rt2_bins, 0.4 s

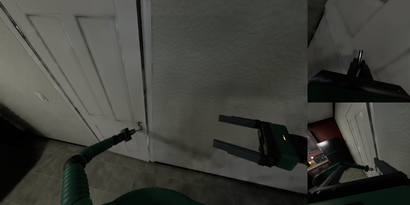R 307 -215 1611, 51 81 -28, 83 -55 -9, 110. L 699 196 972, 68 -41 -61, 73 37 57, 16. Base. Head 0 43. Camera 118 1 1908, 73 0 -68, 0 -100 0

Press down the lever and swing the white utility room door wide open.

0 127 128 128 128 128 128 0 85 155 138 167 102 116 255 128 128 128 128 128
